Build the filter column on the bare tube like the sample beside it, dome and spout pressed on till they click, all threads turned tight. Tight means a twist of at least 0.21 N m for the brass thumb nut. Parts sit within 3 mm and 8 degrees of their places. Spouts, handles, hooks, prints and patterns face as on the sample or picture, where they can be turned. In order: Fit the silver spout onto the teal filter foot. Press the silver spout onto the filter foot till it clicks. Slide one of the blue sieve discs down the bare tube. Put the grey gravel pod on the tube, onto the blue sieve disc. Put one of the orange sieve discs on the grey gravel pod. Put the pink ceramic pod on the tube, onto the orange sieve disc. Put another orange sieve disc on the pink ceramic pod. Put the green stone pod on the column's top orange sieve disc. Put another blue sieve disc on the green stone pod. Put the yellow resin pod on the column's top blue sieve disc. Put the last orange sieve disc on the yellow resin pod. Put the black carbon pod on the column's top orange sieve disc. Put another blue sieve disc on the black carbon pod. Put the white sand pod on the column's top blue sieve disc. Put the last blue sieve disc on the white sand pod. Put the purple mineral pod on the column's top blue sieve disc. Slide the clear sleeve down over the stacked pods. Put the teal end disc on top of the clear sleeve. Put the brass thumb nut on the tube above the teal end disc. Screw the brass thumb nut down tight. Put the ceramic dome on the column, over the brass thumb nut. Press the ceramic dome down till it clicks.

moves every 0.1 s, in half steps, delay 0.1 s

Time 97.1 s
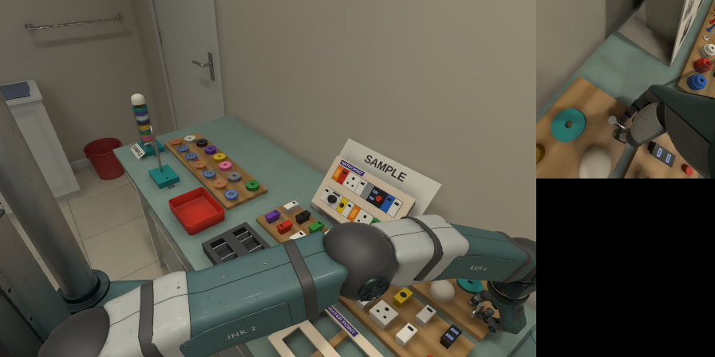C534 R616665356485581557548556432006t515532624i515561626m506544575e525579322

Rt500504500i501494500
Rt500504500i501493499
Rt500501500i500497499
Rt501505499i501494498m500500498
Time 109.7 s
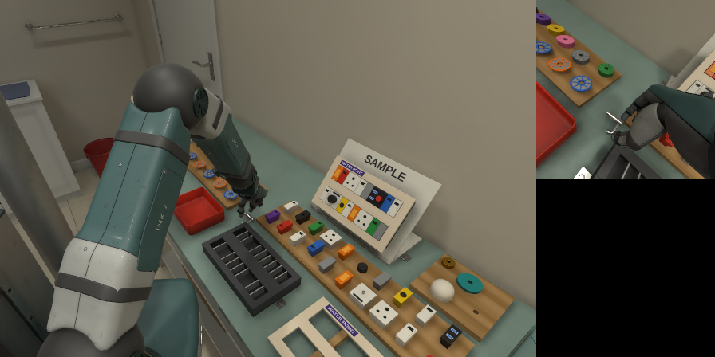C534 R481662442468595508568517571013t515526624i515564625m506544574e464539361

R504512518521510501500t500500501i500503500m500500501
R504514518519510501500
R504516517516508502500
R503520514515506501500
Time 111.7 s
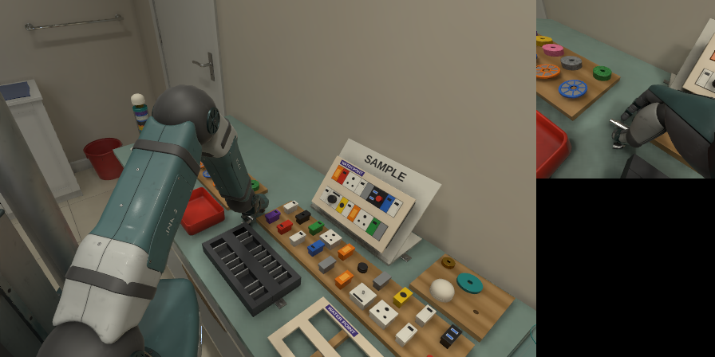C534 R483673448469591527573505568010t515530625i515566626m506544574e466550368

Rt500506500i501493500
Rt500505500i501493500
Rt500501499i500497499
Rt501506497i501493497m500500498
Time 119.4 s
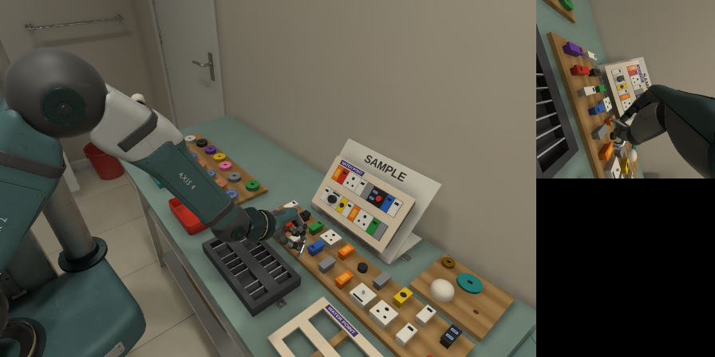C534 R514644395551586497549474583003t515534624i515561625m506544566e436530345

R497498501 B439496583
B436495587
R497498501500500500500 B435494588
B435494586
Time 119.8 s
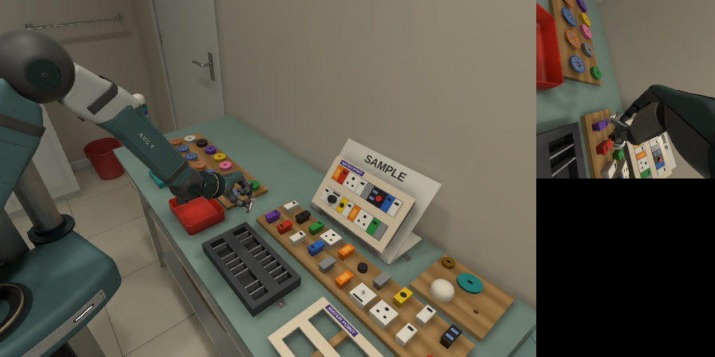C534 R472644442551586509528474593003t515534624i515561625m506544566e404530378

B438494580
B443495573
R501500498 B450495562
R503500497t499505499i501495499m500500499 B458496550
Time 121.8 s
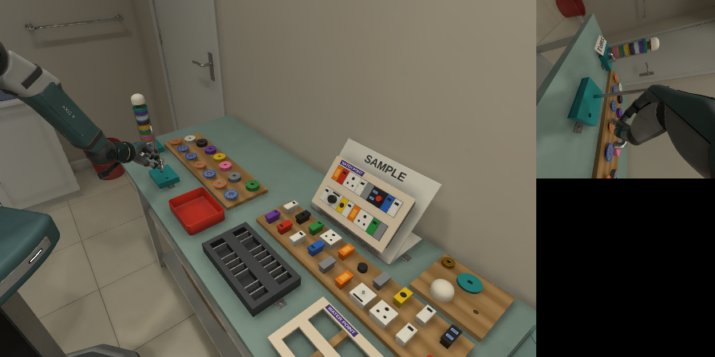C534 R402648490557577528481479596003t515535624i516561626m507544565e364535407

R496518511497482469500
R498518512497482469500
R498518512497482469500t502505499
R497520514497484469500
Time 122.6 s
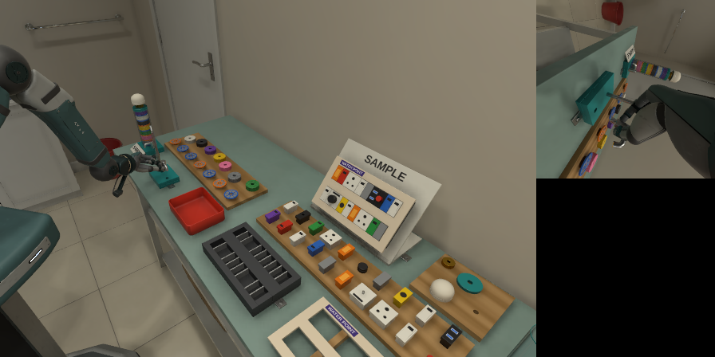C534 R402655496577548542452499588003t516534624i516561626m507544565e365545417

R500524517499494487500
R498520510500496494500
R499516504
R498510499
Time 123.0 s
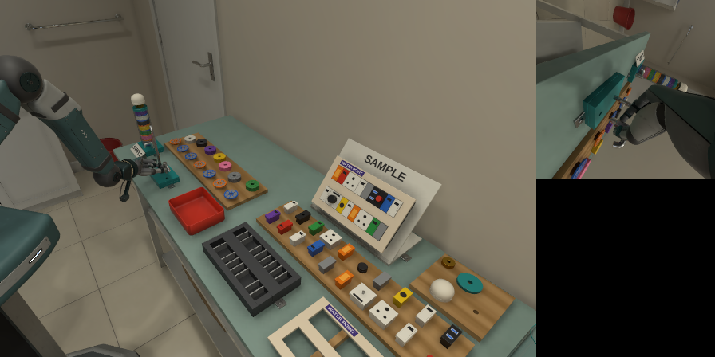C534 R402660500580539546448506585003t516534624i516561626m507544565e366552422

R501508498
R500506500
hold
R500500500
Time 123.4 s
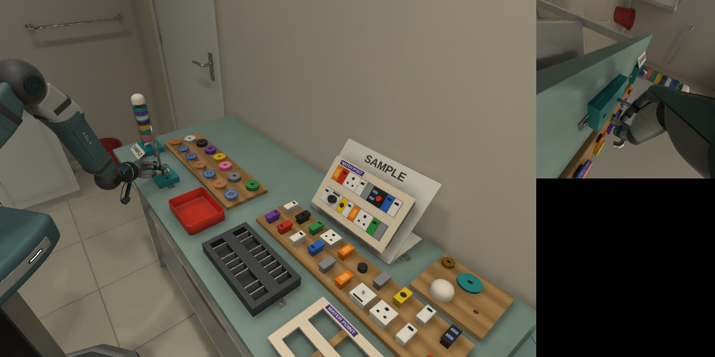C534 R402661500580539546448506585003t516534624i516561626m507544565e366553422

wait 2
R498502495493500502500
R497504490489500502500
R496504492491500501500
R499508497
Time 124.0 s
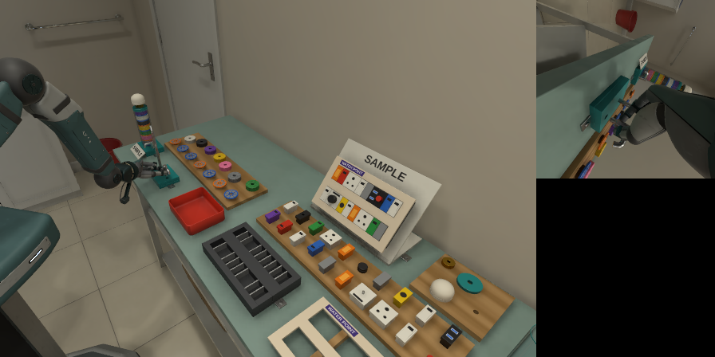C534 R402662499579541545447509585003t516534624i516561626m507544565e366552422

R500510500
R500510500500500500500
R501508498
R500508500
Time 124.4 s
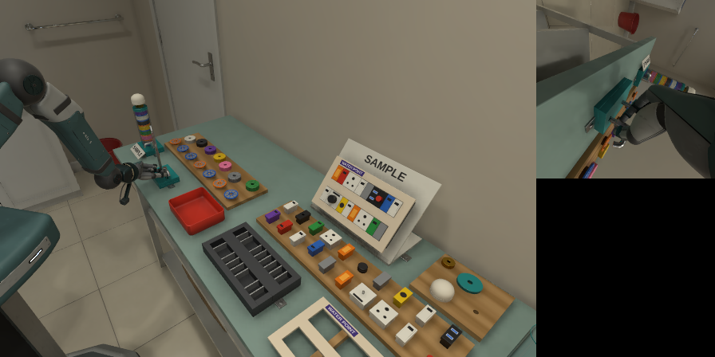C534 R401664499579542544447510584003t516534624i516561626m507544565e366553422

R500506500
R498506499t500506498i501494498
Rt501507498i501493498m500500499
R501504498t501508497i501491497m500501498
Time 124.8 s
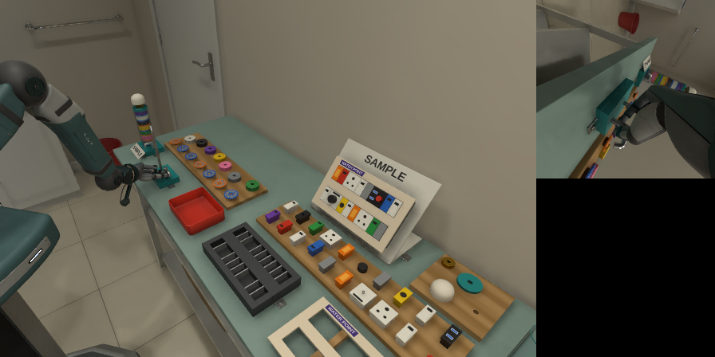C534 R401665499579542545447510584003t515535624i516561626m507544565e366554423

Rt502510497i501490497
Rt502511497
Rt502512497i502488496m500500499
R499500497
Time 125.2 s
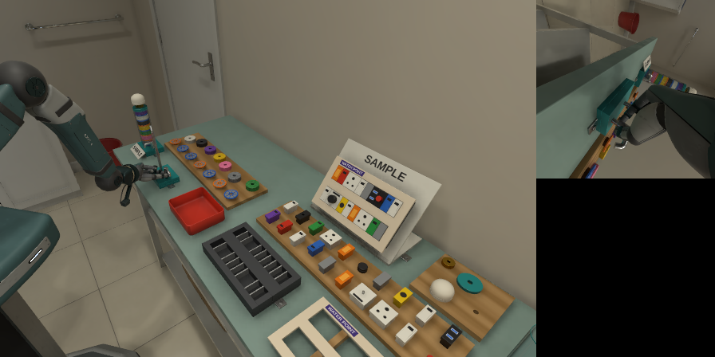C534 R402665499579542545447510584003t514535624i515561625m507545564e366554423

R499496497t503512496i502487496
hold
R499498497t502508497i502491497
R499500497t501505498i501494498
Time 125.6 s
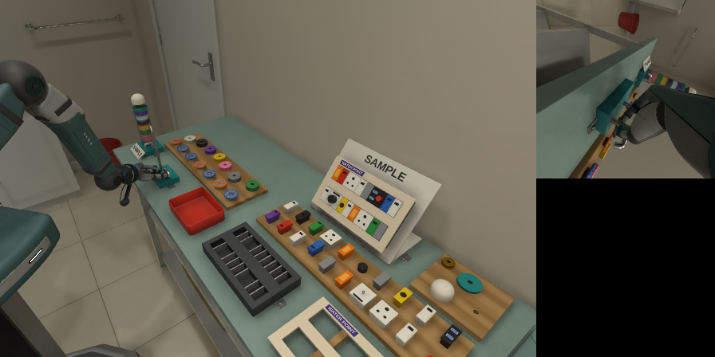C534 R401665498579542545447510584002t515536624i515560625m507545563e366554423

R498502499m500500501
R500506500t500505499
R500506500m500499502
R501506498t501507498
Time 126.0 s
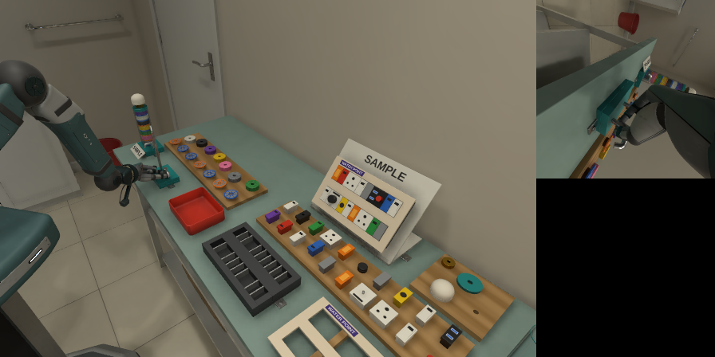C534 R401665498579542545447510584003t515534624i516560625m507545564e366554423

Rt502508498i501493498m499500500
Rt503510497i502491497m500501499
Rt503510497i502490497
Rt503512496i502488496m500500499
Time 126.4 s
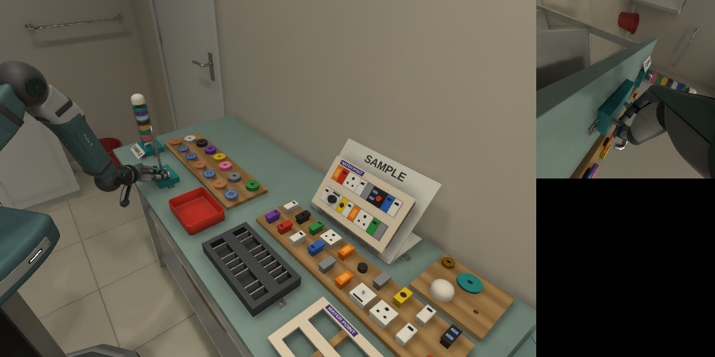C534 R401665498579542545447509584002t514535624i516560625m506545564e366554423

R500498500t503513496m500500499
R500496500i502488496
R501496503
R504496506t501508498i501491498
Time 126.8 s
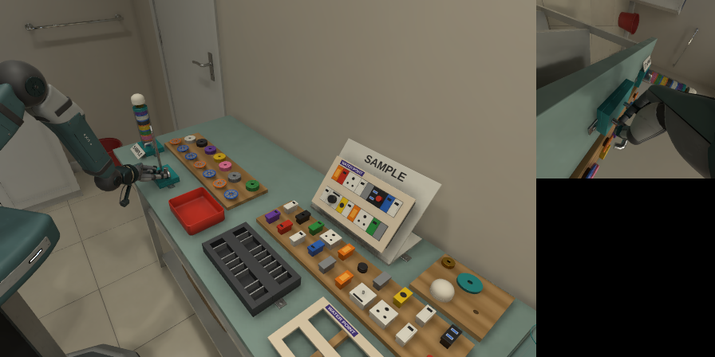C534 R401665498579542545447510584002t515536624i516560625m506545563e366554423

R505498508t501504499i500495499
R504500508m500500501
Rt500504499i501496499
R502500501t499503499i500497499m500500502
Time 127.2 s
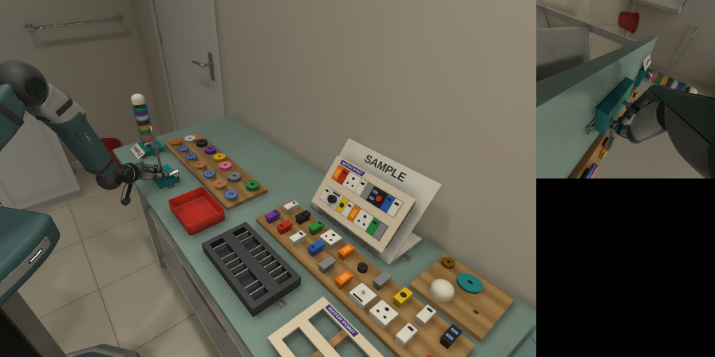C534 R402665500579542544447510584000t516539623i516556624m507545563e366554423

Rt499503499i500496499m500500501
R500500500t499499502i499500502m500499510
Ri500500502
Rt500501501i500498501
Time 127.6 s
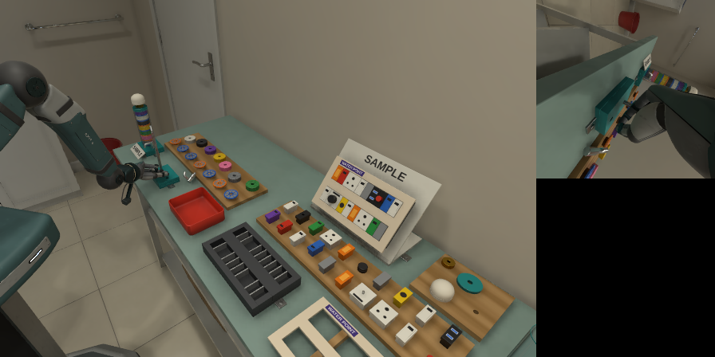C534 R402665500579542544447510584000t515541623i516554625m507544566e366554423

Rt500501500
Rt500506498i501492497m499500500
Rt501511496i502487495m500500497
Ri502489496
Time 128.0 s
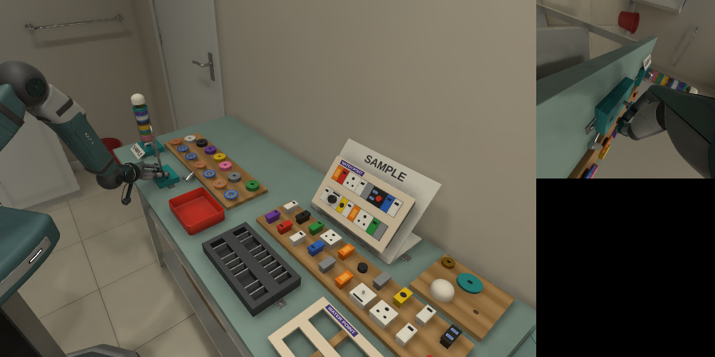C534 R402665500579542544447510584000t515540624i516552626m506544574e366554423

R500496500t501507498i501494498
R500488500t500493501i499507501m500500501
R501482498499502504500t500475501i499525501m500500503
R503482497498506512500t500469500i499531500
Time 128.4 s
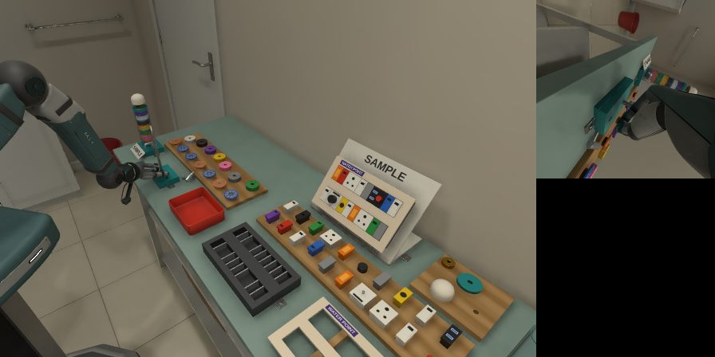C534 R402664500579542544447510584000t515540624i516553626m506544571e366554422

R506486496497510520500
R508490496496514528500t500488499
R510492497494518532500
R510492497494520532500t500499500
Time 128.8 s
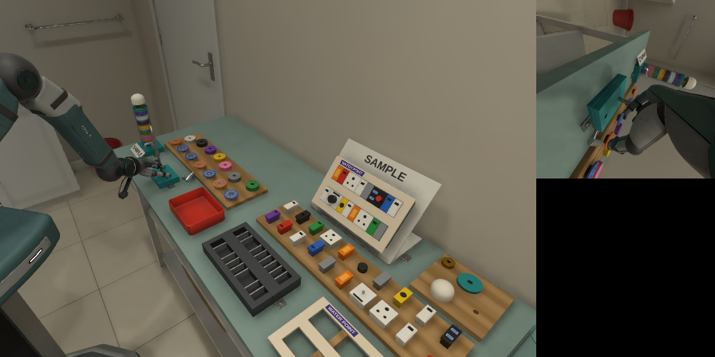C534 R403662499576553538452505588037t515511624i515583626m506544574e366549420

R507494498494520532500
R507494498494520532500
R509496499494522532500
R509496499495522530500
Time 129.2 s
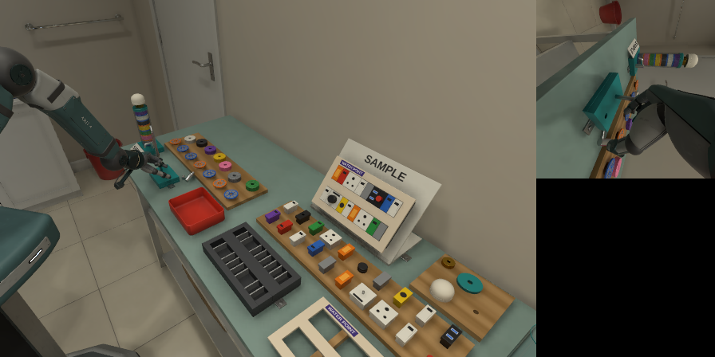C534 R404661498565571526464499593039t515510624i515584626m506544574e366546417

R509498499495522530500
R509498499495524530500
R510498502495524530500
R509496504494524528500
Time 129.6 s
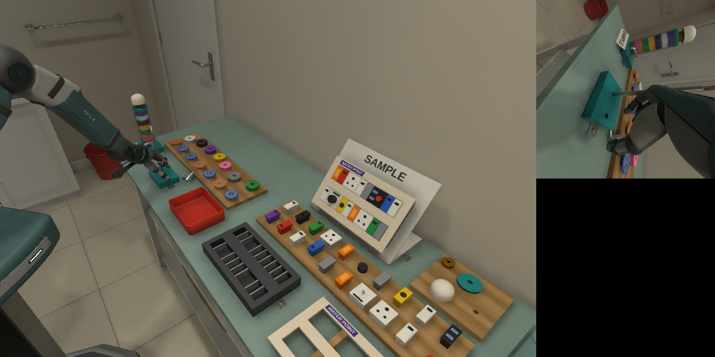C534 R406661498551585514481496598038t515510624i515584626m506544574e367544415

R511498504494524528500
R511498504494526528500
R511498504495526526500
R509498505495526526500
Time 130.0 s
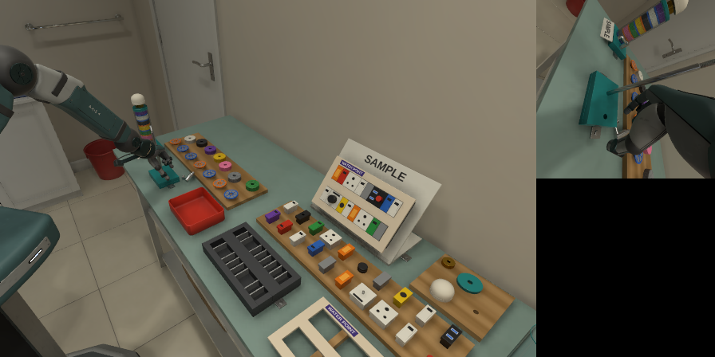C534 R407661498533595501503498600038t515510624i515584626m506544574e369545415

R508498507495528526500
R511500506493528525500
R511500506493528523500
R511498506493530523500
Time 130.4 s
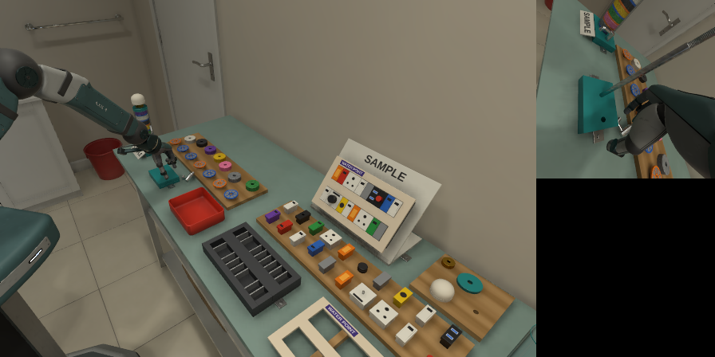C534 R409661499514599491522505597038t515510624i515584626m506544574e371548416

R511498504493530523500
R511500504492530521500
R511500504492530521500
R511500504492532521500
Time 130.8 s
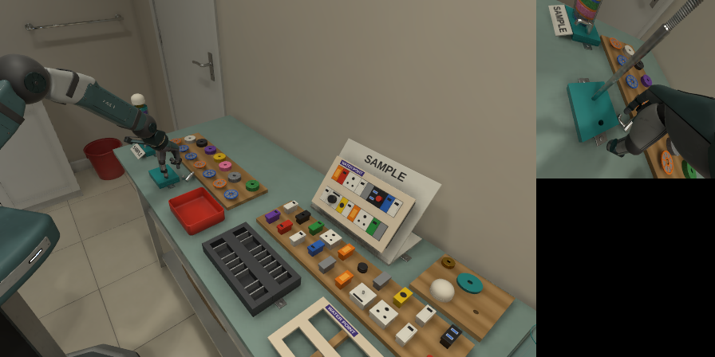C534 R410661500498599486539514591038t515510624i515584626m506544574e373550417

R513500505493532519500
R514502503493532519500
R515502501492528516500
R515504501494520511500
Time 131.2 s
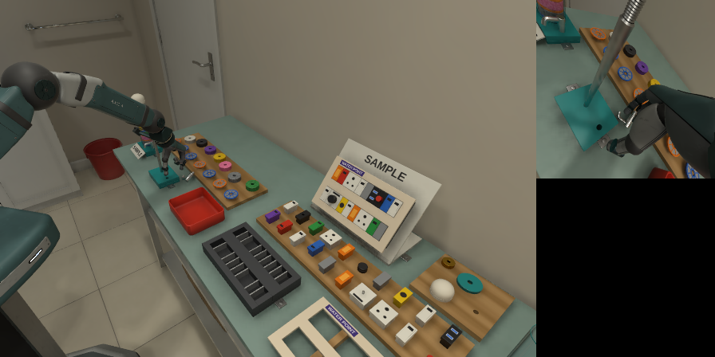C534 R412661501480597484556525579038t515510624i515584626m506544574e375554419

R512506502498512506500
hold
R503500499
hold
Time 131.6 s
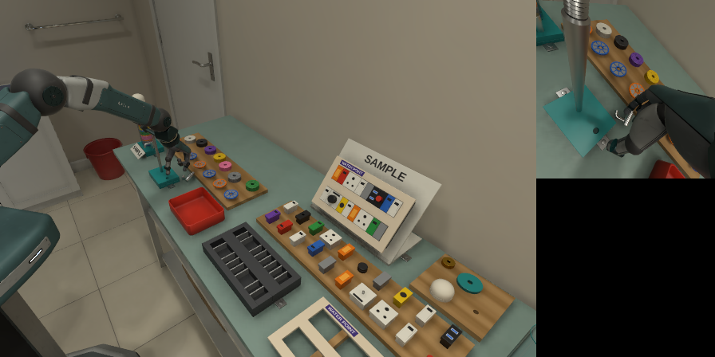C534 R414662501473595483563530572038t515510624i515584626m506544574e377558420

hold
R503514503
R505528504
R504534501
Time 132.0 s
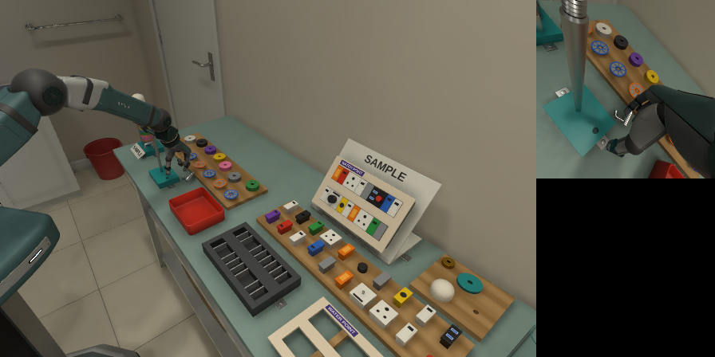C534 R414663501473595484562530572038t515510624i515584626m506544574e377558420

R502528501
R500518500
R500514500
R501508496
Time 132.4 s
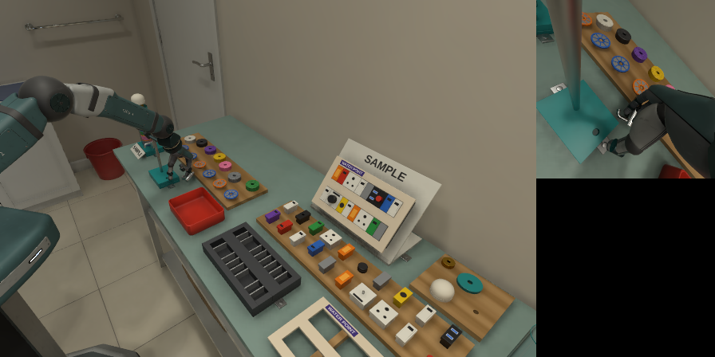C534 R414669502473595483562530572038t515510624i515584626m506544574e378562422

R505502491500502500500
R507498486
R508498484500502500500
R506500483500502500500
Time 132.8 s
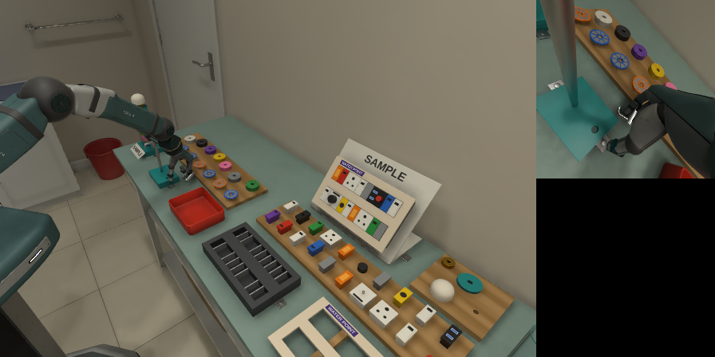C534 R415670500473595484563530572038t515510624i515584626m506544574e378562421

R505500481500504500500
R503498480
R503498482
R501500481
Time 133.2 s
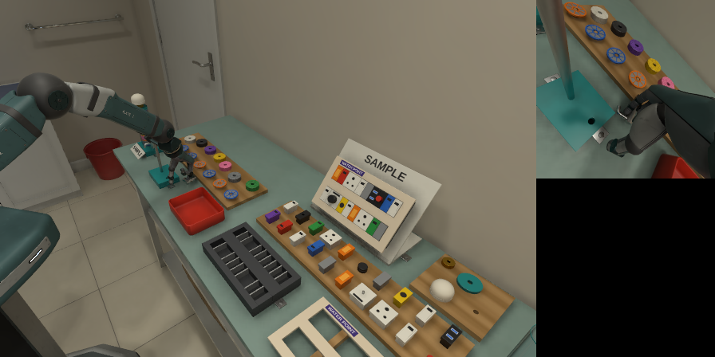C534 R416670496473595484564530570039t515510624i515584626m506544574e379559420

R499500480500502500500
R498500482
R498500489
R498500493
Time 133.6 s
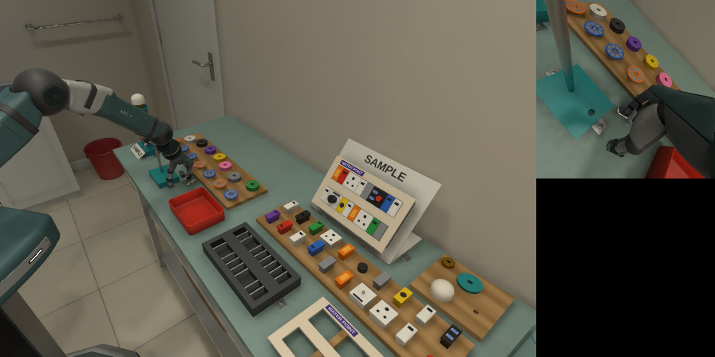C534 R416670493473595485565530570039t515510624i515584626m506544574e379557418

hold
hold
Ri499499500
hold
R497500503
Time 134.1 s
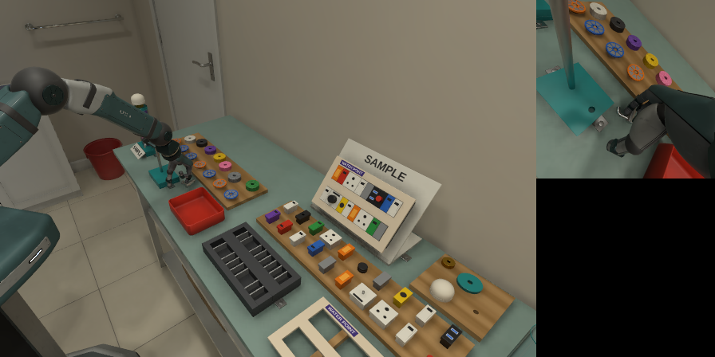C534 R416670492473595485565530570038t515510624i515583626m506544574e379556418

R493500506500498500500
R493500502498494499500
R493500495499492497500i501500500
R493500489499490497500
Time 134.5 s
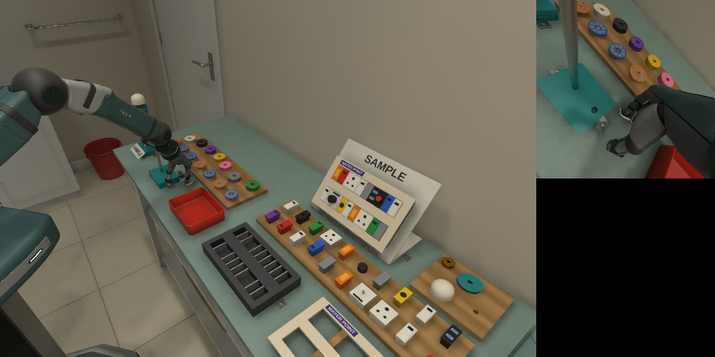C534 R415670492474595483563530571038t515510624i515583626m506544574e379556418

R495500485497486497500
R496500483498486495500
R497500484498486495500
R496500483498486495500
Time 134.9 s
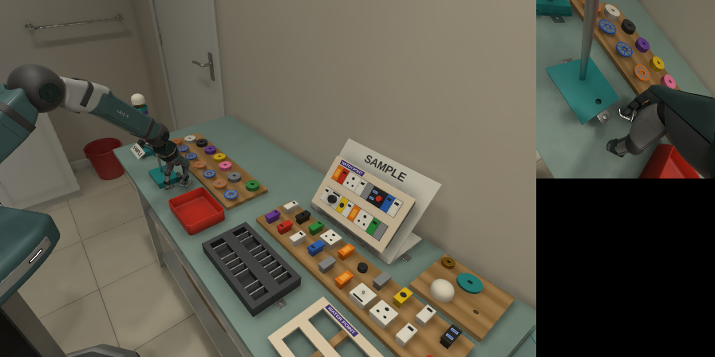C534 R414670489479596479557529577038t515510624i515583626m506544574e378554417

R497500484498486495500
R500500483497486497500
R502498484497486497500
R502500484497486497500
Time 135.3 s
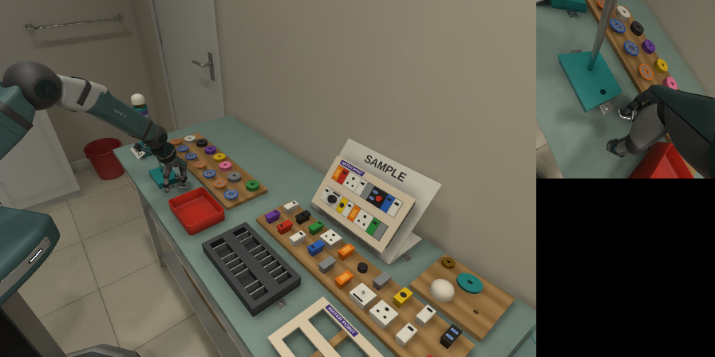C534 R414670486484596476551529581038t515510624i515583626m506544574e378553416

R503500482498486495500
R504500482498488495500
R506500483497488497500
R505498487497490497500
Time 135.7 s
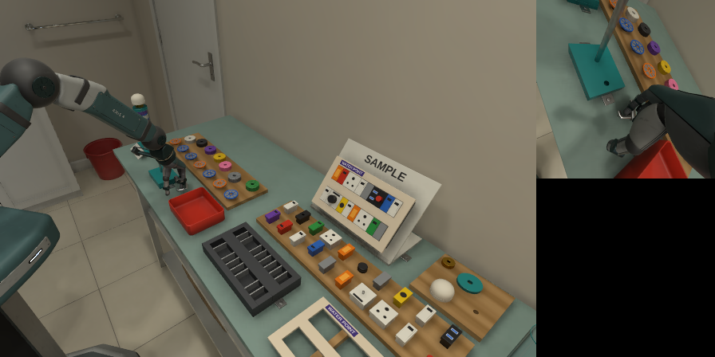C534 R415670482489596473544529585038t515510624i515583626m506544574e378551415

R504498491499492497500
hold
hold
hold
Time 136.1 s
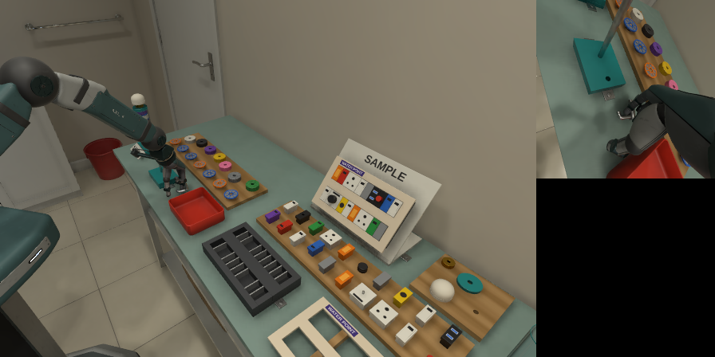C534 R415670481492596471540529587038t515510624i515583626m506544574e378550414

R500498500
R499492502
R499480502
R499472502t500506500i500494500
R504472501506512500500t500512500i500488500
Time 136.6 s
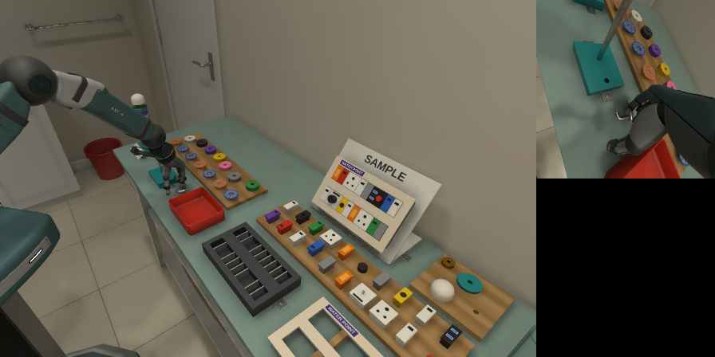C534 R415667481492596471540529587038t515510624i516583626m506544574e378549414

R507476505514524503500i500488500
R509484505518530503500t500510500i500489500
R509488505520532503500t500508500i500494500
R509494505521534506500t500503500
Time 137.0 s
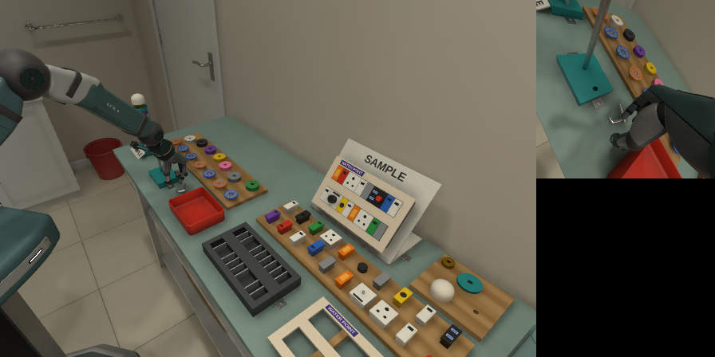C534 R417663482487598483554522582018t515523625i516569626m506544574e377546411

R511498506521534506500t500503500
R511498506521532506500t500503499i500495499
R509500504523532507500t500500499i500499500
R509502504523530507500t500501500
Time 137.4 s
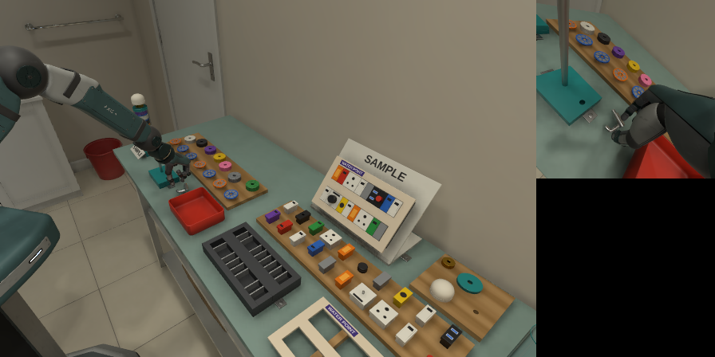C534 R418662485481598502571513569012t515527624i516565625m507544574e377544410

R509502505523530507500
R509504505524530509500
R507506505524530509500
R507508505526528510500
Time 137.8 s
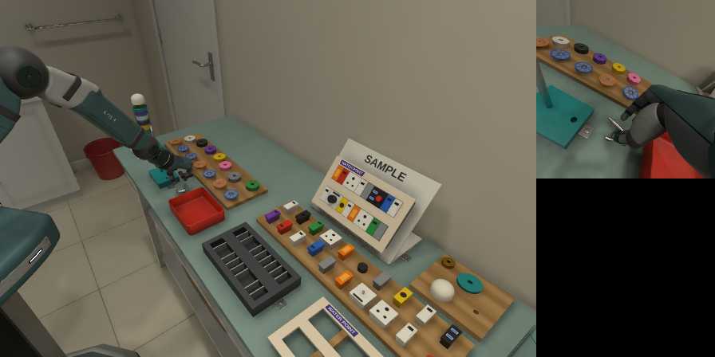C534 R420663486478595523584506553012t515527624i516566626m507544574e378544409

R509508505526528510500
R509510505526528510500
R507512505526526512500
R506516502524522511500
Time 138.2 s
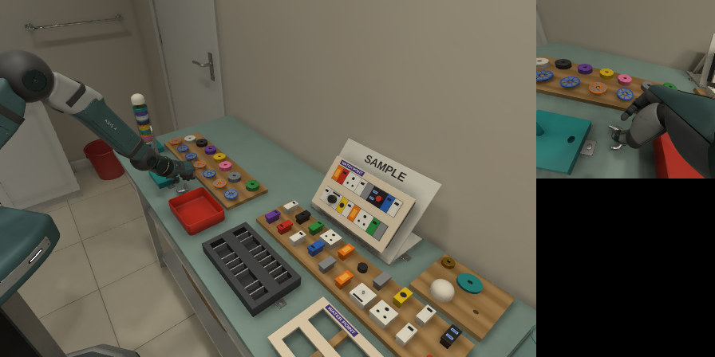C534 R421665489478587545593504536012t515527624i516566626m507544574e379546410

R506516502521518508500
R504512501513510505500
hold
hold
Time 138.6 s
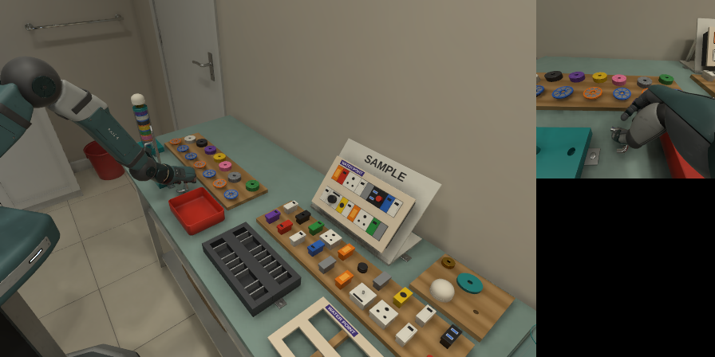C534 R422667490480580557596505527012t515527624i516566626m507544574e381550412

R501500498500500500500
R501502498
R501512498494496498500
R501520496491492495500
R503522499493494495500
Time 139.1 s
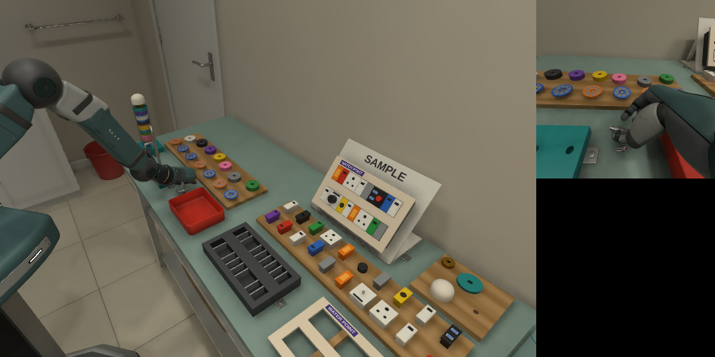C534 R422669489480581555596505528012t515527624i516566626m507544574e381550412

R503520499
R500516500
R499512497
R500506500
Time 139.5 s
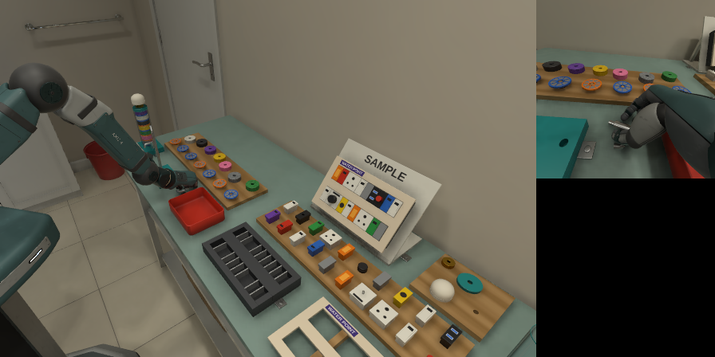C534 R423673489480583553595504530012t515527624i516566626m507544574e382553414

hold
Ri499501500
Rt500505500i500495500
hold
Rt500505500i500494500
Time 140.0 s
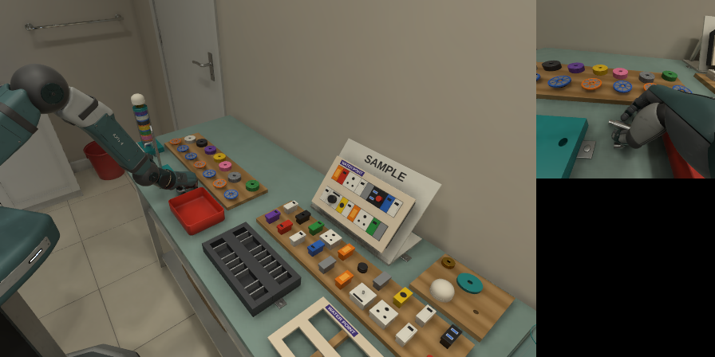C534 R423673489480582553595504530009t515530624i516564626m507544574e382554414

Rt500504500i500494500
Rt500502500i501494500
Rt500503499i501496498
Rt500507498i501493497m500500498
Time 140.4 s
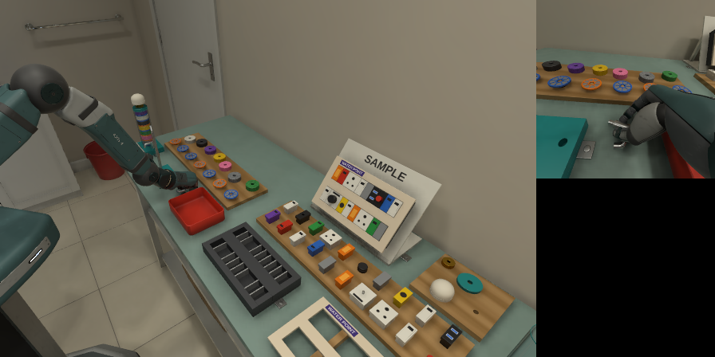C534 R423673489480582553595504530005t515532625i516559626m506544574e382554414

Rt501510497i501492497m500500497
Rt500506498i500495498m500500497
Rt500504499i500496499m500500497
Rm500500497
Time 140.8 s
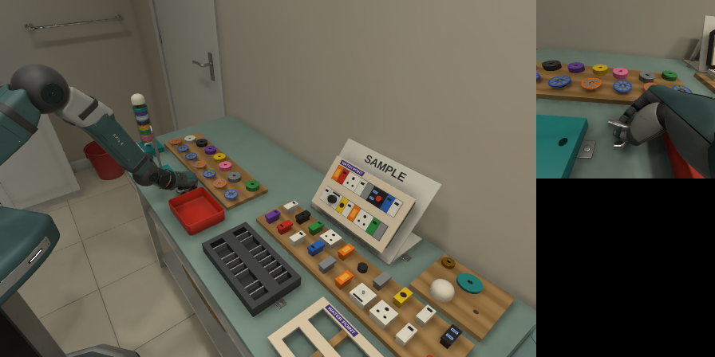C534 R423673489480583553595504530003t515533624i516559625m507544571e382554414

Rm500500497
Rm500500497
R500498500
R500494500
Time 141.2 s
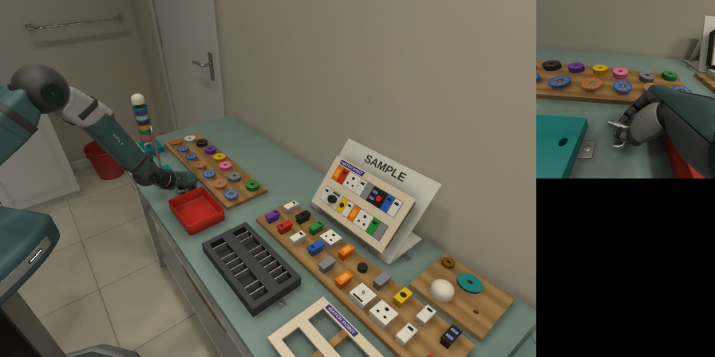C534 R423673489480583553595504530004t515532624i516559626m507544567e382554414

R500486500
R500474500
R498466499501498498500
R498466499498494493500
